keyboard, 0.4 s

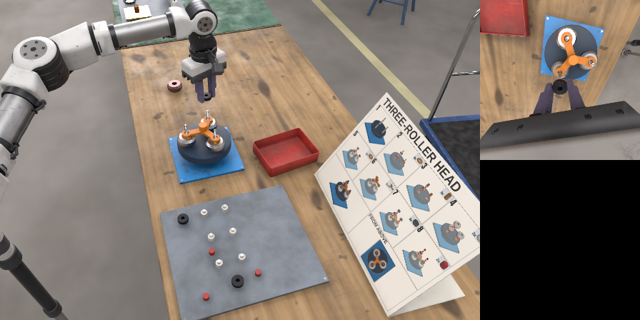R -88 665 883, 0 100 1, -75 1 -66, 27. Base. Camera 842, 0 72 69, 100 -1 0

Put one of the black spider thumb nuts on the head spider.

> f18 w1 x10
